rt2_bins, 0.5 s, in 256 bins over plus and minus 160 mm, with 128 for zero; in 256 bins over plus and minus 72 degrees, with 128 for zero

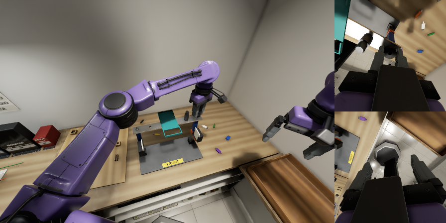R 407 -288 357, 0 0 -100, -34 -94 0, 94. L 581 -28 270, 0 0 -100, 75 -67 0, 29. Base. Camera 130 19 683, 71 17 -69, 23 -97 0

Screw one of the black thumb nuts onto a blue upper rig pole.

0 128 128 128 128 128 128 0 128 128 128 128 128 118 255 128 128 128
